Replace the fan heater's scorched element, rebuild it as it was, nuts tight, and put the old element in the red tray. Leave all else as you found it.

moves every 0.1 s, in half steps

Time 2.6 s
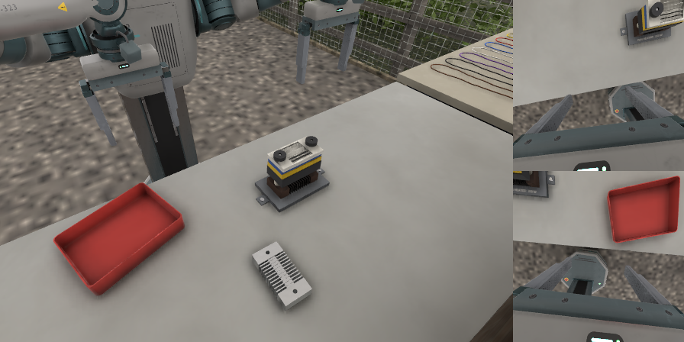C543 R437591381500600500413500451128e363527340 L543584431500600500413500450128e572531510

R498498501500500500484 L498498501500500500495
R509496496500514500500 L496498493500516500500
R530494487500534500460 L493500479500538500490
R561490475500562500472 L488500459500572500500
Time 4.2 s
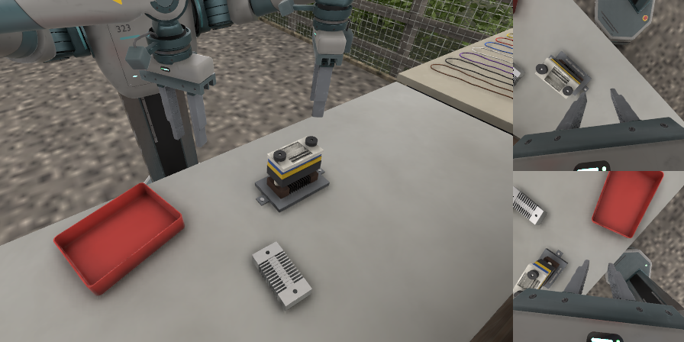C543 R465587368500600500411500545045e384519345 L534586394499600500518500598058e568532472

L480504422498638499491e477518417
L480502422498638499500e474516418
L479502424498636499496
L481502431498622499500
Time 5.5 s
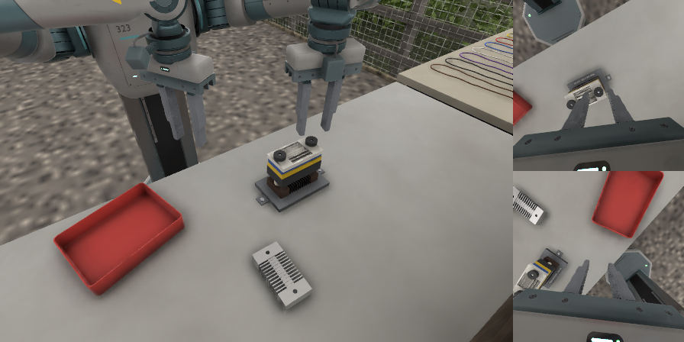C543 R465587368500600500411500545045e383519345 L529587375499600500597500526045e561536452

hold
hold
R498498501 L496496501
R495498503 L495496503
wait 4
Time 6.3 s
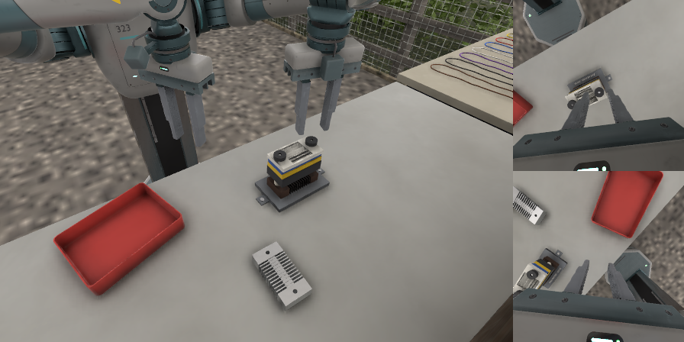C543 R465587369500600500411500545045e383519345 L529587375499600500597500526045e561536452

L498516499500500500496
L501532498500500500492
L501548498e503520497
L501548498e503520497
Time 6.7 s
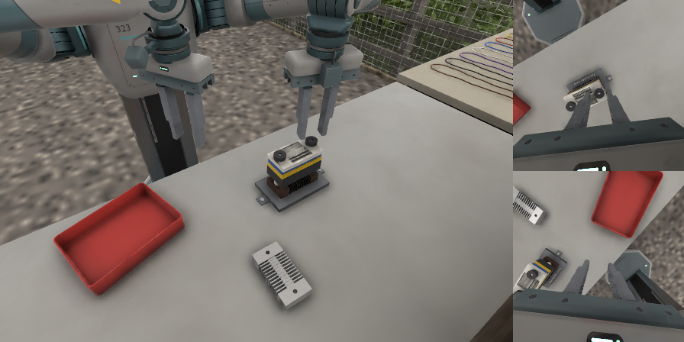C543 R465587369500600500411500545045e383519345 L529590375499600500597501526037e561538452

L500534500e502514499
Le501512496
hold
hold
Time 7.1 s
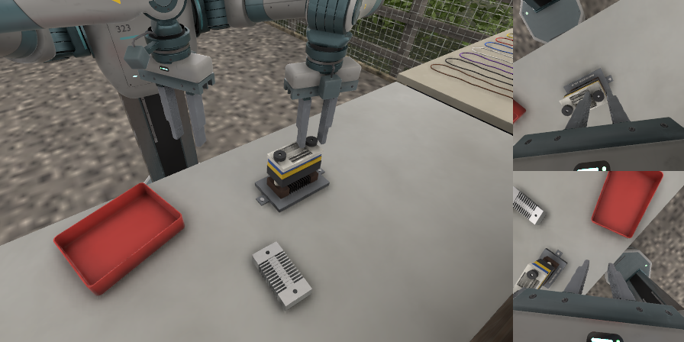C543 R465587369500600500411500545045e383519345 L529595375499600500597500526037e562540452

hold
L498498499500496500476
L498498499500490500500
L498498501500470500500
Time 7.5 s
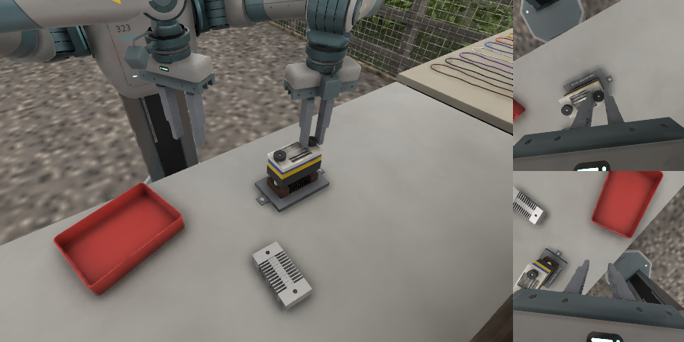C543 R465587369500600500411500545045e383519345 L529595375499600500596500527025e562540452

L498498501500448500500
L498498501500414500500
L498498501500386500500e496486499
L498498501501366498500
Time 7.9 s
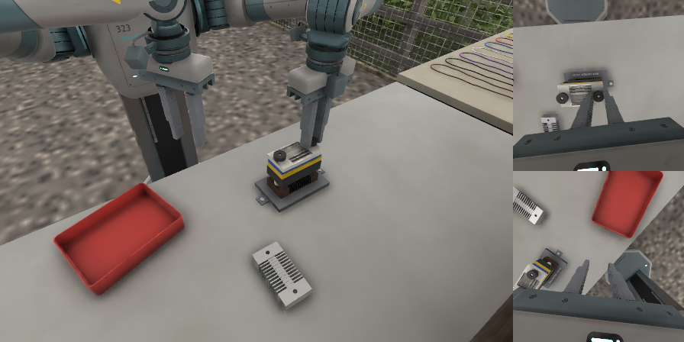C543 R465587369500600500411500545045e383519345 L529595375499600500573500568025e562539452

L498498501501356498500
L498498501501354498500
L498498501500354500500e496484499
L498498501500354500500
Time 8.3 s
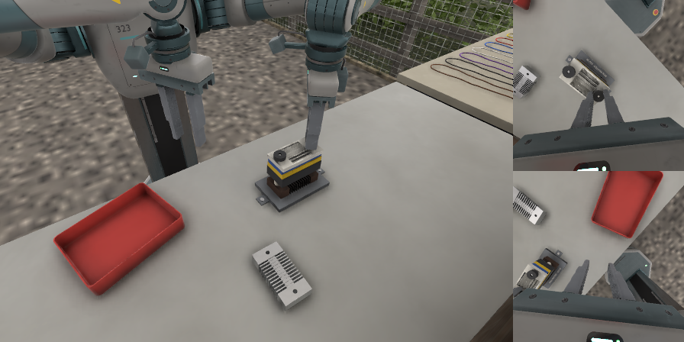C543 R465587369500600500411500545045e383519345 L529595375500600500503500600024e562537453

L498498501500354500500
L499498502500354500500e494478500
L499498502500354500500
L498498501500352500500
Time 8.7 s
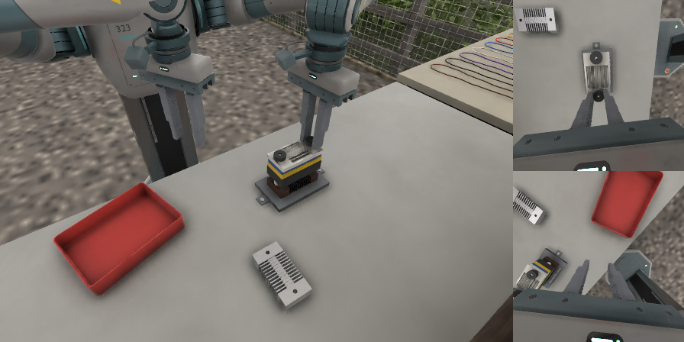C543 R465587369500600500411500545045e383519345 L529595374500600500431500572024e561533454

L498498501500352500500
L497498503500352500500e493482496
L497498503500354500500
L497498503502354501500e490474497
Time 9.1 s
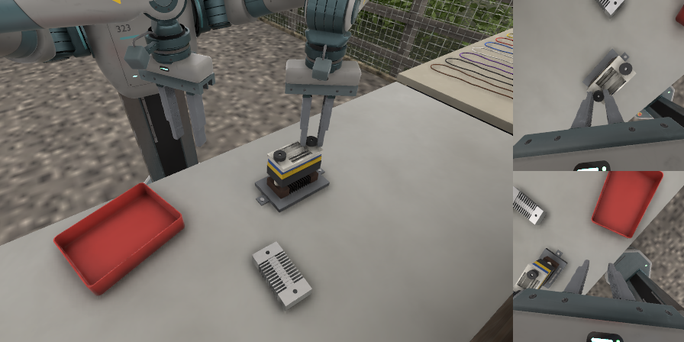C543 R465587369500600500411500545045e383519345 L529595374500600499400500500024e560530454

R498498501 L497498503502354501500
L497498503502354501500
L497498503500354500500e490478497
L497498503500354500500
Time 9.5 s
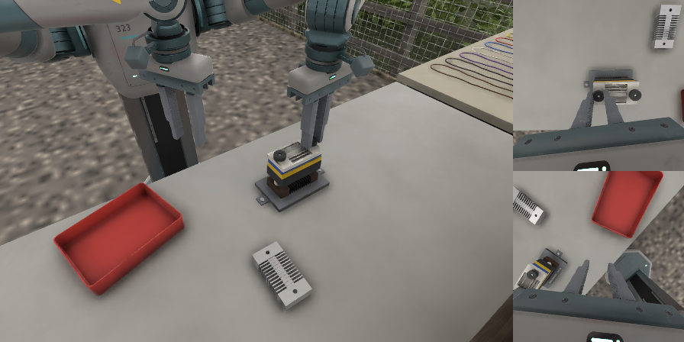C543 R465587369500600500411500545045e383519345 L529595374500600500430500429024e559526454

L497498503500354500500e488476497
L497498503500354500500
L495498503500354500500e486472496
L495498503500352500500
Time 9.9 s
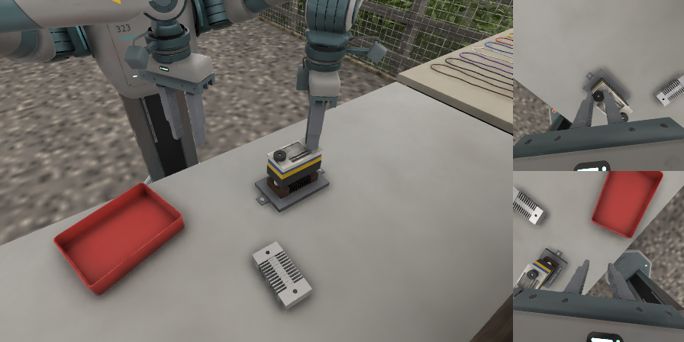C543 R465587369500600500411500545045e383519345 L529595375500600500502500400024e557522455

L496498501500352500500
L496498501500352500500e484472498
R498498501 L496498501500360500500
L496498501500398500500
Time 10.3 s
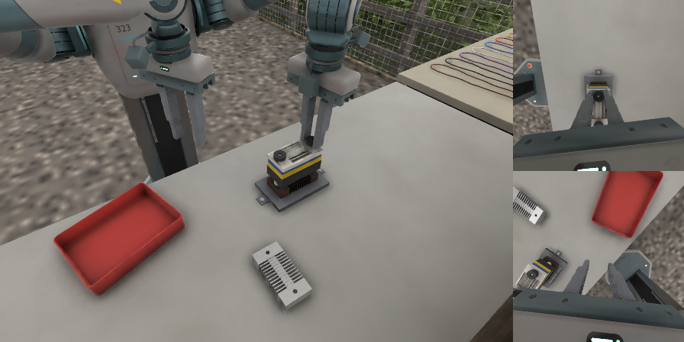C543 R465587369500600500411500545045e383519345 L529595375500600501572500431024e555517455

hold
hold
hold
L498498501500498500500
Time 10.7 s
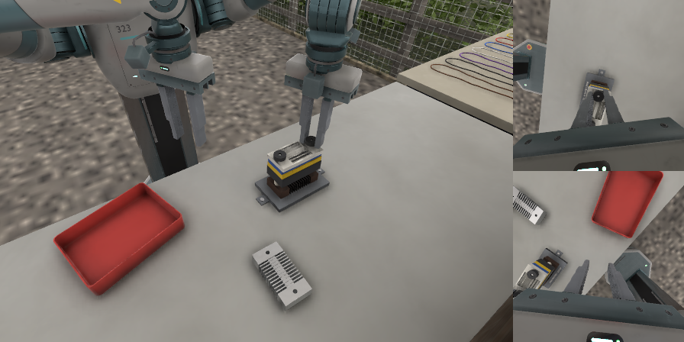C543 R465587369500600500411500545045e383519345 L529595375500600501583500444024e554516455

hold
hold
L496498501498506499513
L496498501498518499500
L498498501500556500500e503512495
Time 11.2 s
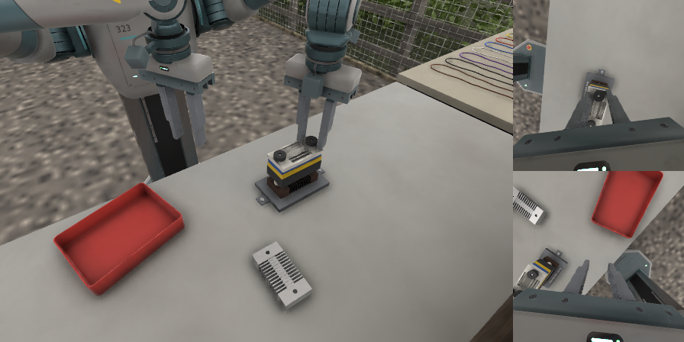C543 R465587369500600500411500545045e383519345 L529595375500600500581500442037e555516455

L499498502500598500500
L499496502500630500500
L498498501500644500500e512532493
L498498501500648500500
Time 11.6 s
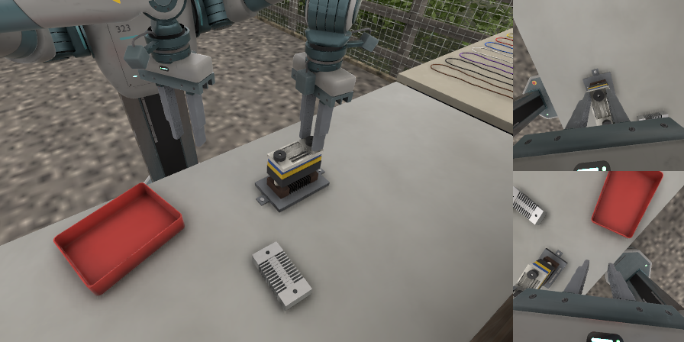C543 R465587369500600500411500545045e383519345 L529595375500600500535500406037e556520455

L498498499500650500500
L498498501500650500500e508530492
L499498502500650500500
L499498502500650500500
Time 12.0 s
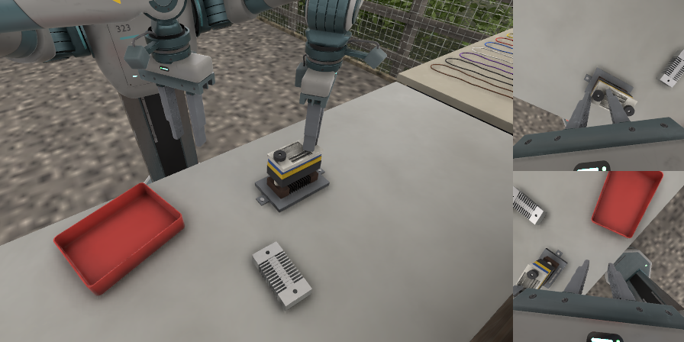C543 R465587369500600500411500545045e383519345 L529595375500600500456500410037e558524455

L498498501500652500500e508530494
L498498501500652500500
L498498501500652500500e504522493
L498498501500650500500
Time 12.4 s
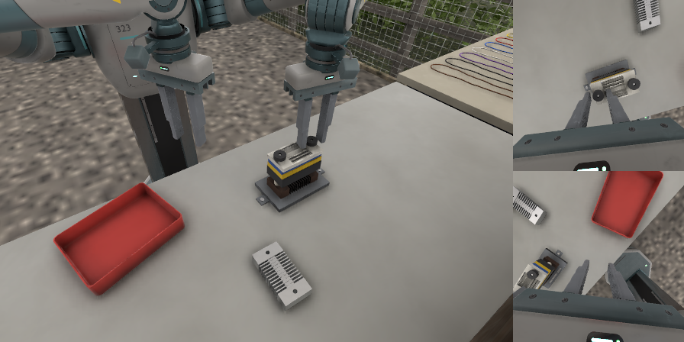C543 R465587369500600500411500545045e383519345 L529595375500600500404500472037e560528454

L499498502498650499500
L498498501498650499500e504524493
L498500501500650500500
L498498501501652498500
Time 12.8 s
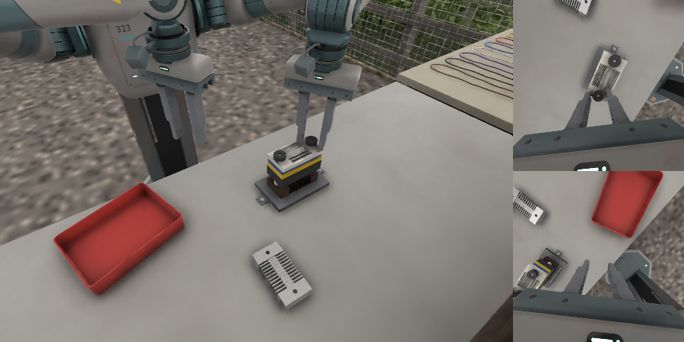C543 R465587369500600500411500545045e383519345 L529595375500600500414500551037e561532454

L498498499500652500500e502520492
L498498501500652500500
L498498501498650499500
L498498501498650499500e502522492
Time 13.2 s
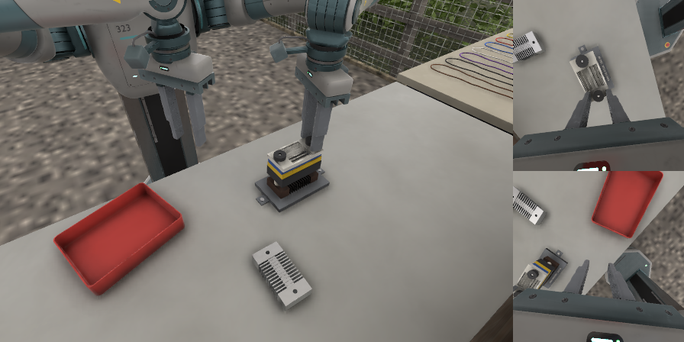C543 R465587369500600500411500545045e383519345 L529595375500600500469500595037e561535453

L498498501498650499500
L499498502500652500500
L498498501500652500500e500518492
L498500501500650500500
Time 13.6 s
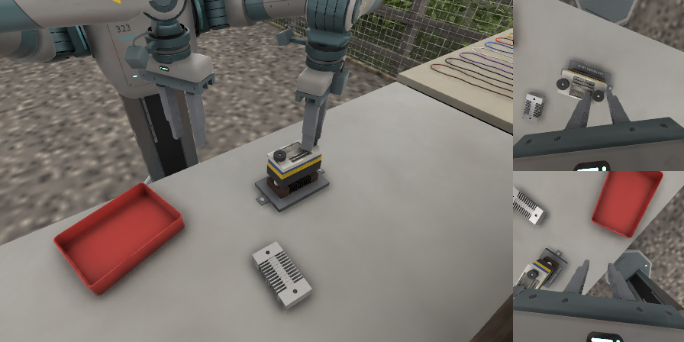C543 R465587369500600500411500545045e383519345 L529595375499600500557500582037e562539453

L498498501500644500500
L498498501500608500500
L498498501500560500476
L498498501500484500500e498494499
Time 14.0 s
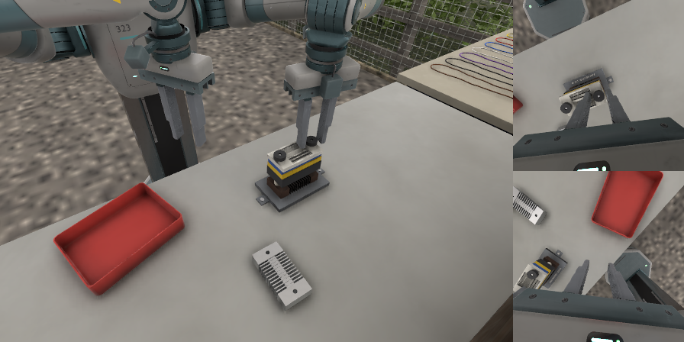C543 R465587369500600500411500545045e383519345 L529595375499600500595500531037e562541452

L498496501500420500500
L498496501500374500500
L498496501498356499500e498484501
L498496501500350500500
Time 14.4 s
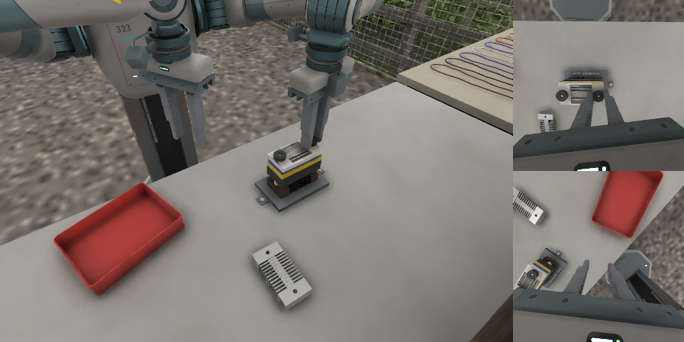C543 R465587369500600500411500545045e383519345 L529595375499600500567500574025e562539453

L498496501500348500500
L498496501500346500500e494482498
L498496501500346500500
L498496501501346498500
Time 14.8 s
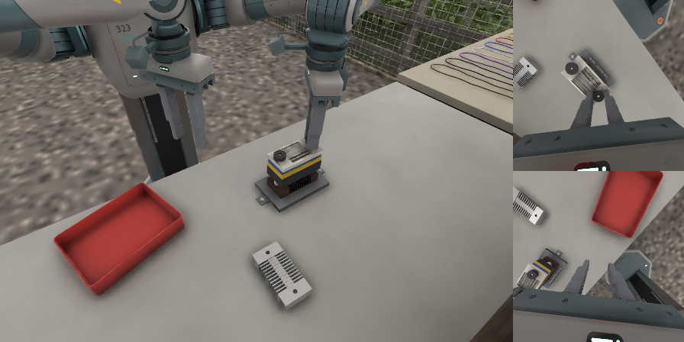C543 R465587369500600500411500545045e383519345 L529595375499600500491500600025e561536453

L498496501501346498500e494482498
L498496501501346498500
L498496501500346500500e492476498
L498496501500348500500
